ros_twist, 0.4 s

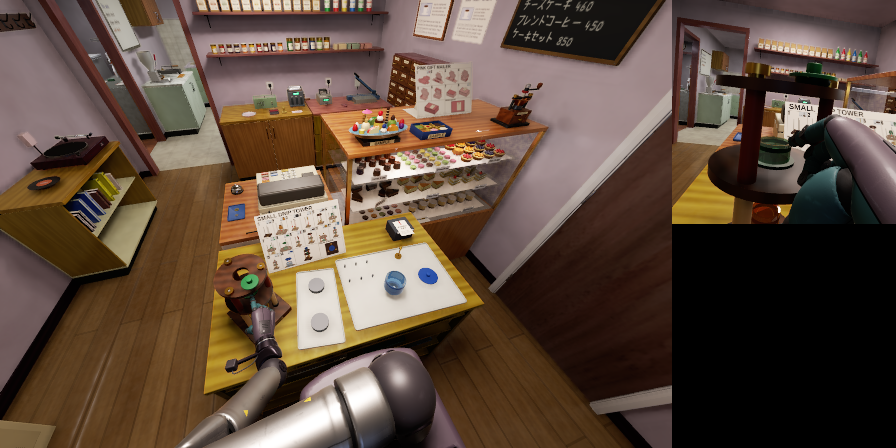R 440 314 205, 68 41 -61, 73 -31 61, 72, tips 15 -12 123, 15 106 124, 6 43 74, -10 40 66, -22 39 60. Base. Camera 19 132 979, 68 -22 -70, -30 -95 0

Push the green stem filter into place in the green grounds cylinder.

twist: {linear: {x: 0.012, y: 0.004, z: -0.003}, angular: {x: 0.00, y: 0.00, z: 0.00}}
gripper: {position: 0.071}
thumb: {thumb_x: 0.000, thumb_y: 0.000, thumb_z: 0.000}
index: {index_x: 0.000, index_y: 0.000, index_z: 0.000}
middle: {middle_x: 0.000, middle_y: 0.000, middle_z: 0.000}
ring: {ring_x: 0.000, ring_y: 0.000, ring_z: 0.000}
little: {little_x: 0.000, little_y: 0.000, little_z: 0.000}
cmd_vel: {linear: {x: 0.000, y: 0.000}, angular: {z: 0.000}}
